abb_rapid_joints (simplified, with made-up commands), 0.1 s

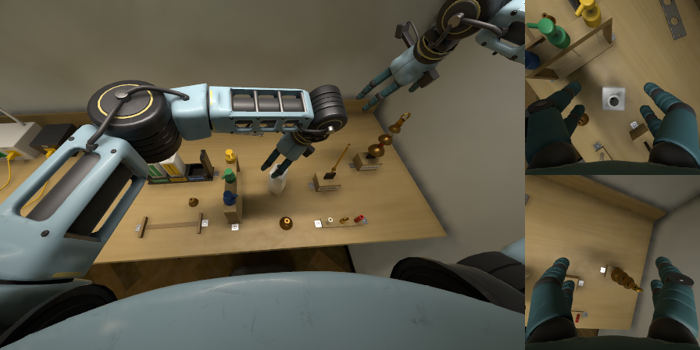R joints -45 113 55 102 -91 77 -74, 541 -380 315, 41 -12 -90, 22 -95 23, 112, tips 19 -66 131, 19 66 131, -19 66 131, -19 -66 131. L joints 94 -11 -97 76 -99 101 51, 434 -76 184, 23 31 -92, 82 -57 1, 83, tips 19 50 131, 19 -50 131, -19 -50 131, -19 50 131. Torso joints 736. Base. Camera 123 -9 602, 53 -4 -85, -7 -100 0
T_ROB_R: MoveAbsJ [-44.6,113.3,55.1,101.7,-91.3,77.1,-73.7], v10, fine, tool0;
T_ROB_R: g_MoveTo 111.7;
T_ROB_R: Set_thumb [18.6,-65.9,131.1];
T_ROB_R: Set_index [18.6,65.8,131.2];
T_ROB_R: Set_middle [-18.6,65.8,131.2];
T_ROB_R: Set_ring [-18.6,-65.8,131.2];
T_ROB_L: MoveAbsJ [94.2,-10.5,-97.0,76.3,-98.6,100.6,51.4], v10, fine, tool0;
T_ROB_L: g_MoveTo 83.5;
T_ROB_L: Set_thumb [18.7,49.8,130.9];
T_ROB_L: Set_index [18.6,-49.9,131.2];
T_ROB_L: Set_middle [-18.6,-49.6,131.4];
T_ROB_L: Set_ring [-18.6,49.6,131.1];
Set_torso [736.3];
Set_base [0.0,0.0,0.0];

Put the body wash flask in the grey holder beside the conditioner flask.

T_ROB_R: MoveAbsJ [-44.6,113.4,55.1,101.7,-91.3,77.1,-73.7], v10, fine, tool0;
T_ROB_R: Set_thumb [18.6,-65.8,131.2];
T_ROB_R: Set_index [18.6,65.7,131.2];
T_ROB_R: Set_middle [-18.6,65.7,131.2];
T_ROB_R: Set_ring [-18.6,-65.7,131.2];
T_ROB_L: MoveAbsJ [93.3,-13.2,-97.5,73.1,-98.9,100.0,49.6], v150, fine, tool0;
T_ROB_L: g_MoveTo 84.0;
T_ROB_L: Set_thumb [18.7,49.3,131.6];
T_ROB_L: Set_index [18.6,-50.4,131.1];
T_ROB_L: Set_middle [-18.6,-50.0,131.3];
T_ROB_L: Set_ring [-18.6,49.9,131.1];
